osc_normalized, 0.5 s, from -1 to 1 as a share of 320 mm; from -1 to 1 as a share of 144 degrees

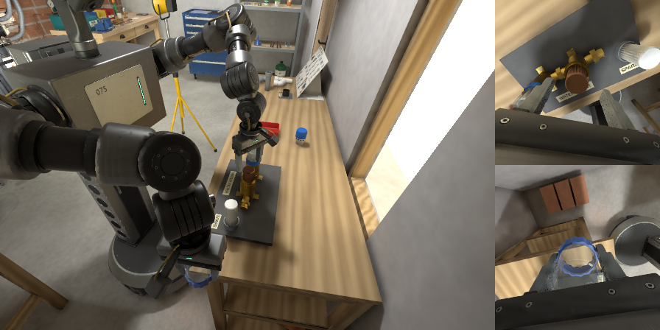R 590 -330 216, 0 0 -100, -98 -22 0, 58. L 550 60 190, 0 0 -100, -49 -87 0, 76. Base. Camera 742 -485 692, -26 70 -66, 93 37 4

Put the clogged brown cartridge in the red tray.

[0.000, 0.000, 0.000, 0.000, 0.000, 0.000, 0.15, -0.001, 0.004, -0.102, 0.000, 0.000, 0.000, -0.16, 0.000, 0.000, 0.000]
